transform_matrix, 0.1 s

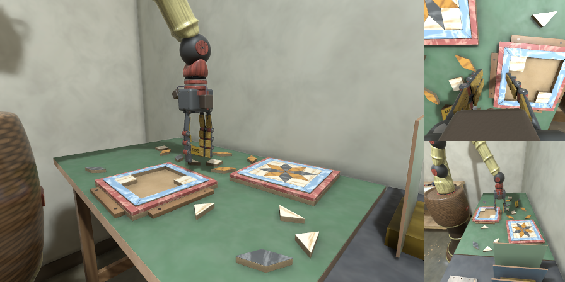R 563 -82 897, 0 0 -100, -98 -19 0, 58. Camera 205 -588 1059, 62 76 -20, 77 -63 0
matrix: 0.193 -0.981 0.002 0.563 -0.981 -0.193 0.000 -0.082 0.000 -0.002 -1.000 0.897; gripper: 0.058

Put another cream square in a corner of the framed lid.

matrix: 0.285 -0.958 0.003 0.616 -0.958 -0.285 0.004 -0.052 -0.003 -0.004 -1.000 0.891
